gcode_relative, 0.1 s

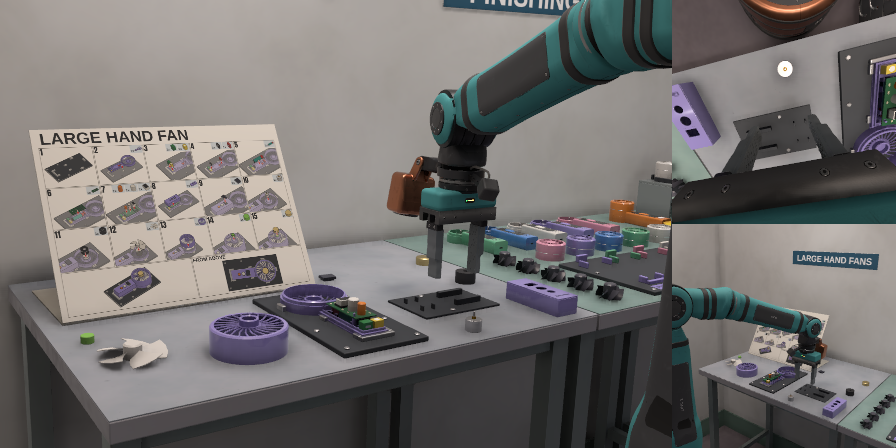R 551 70 76, 0 1 -100, -39 92 1, 65. Camera -556 429 373, 97 -15 -20, -15 -99 2

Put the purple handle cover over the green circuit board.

G91 G1 X6.7 Y-28.1 Z-0.1 A-0.1 B-0.3 C0.0 S65.4
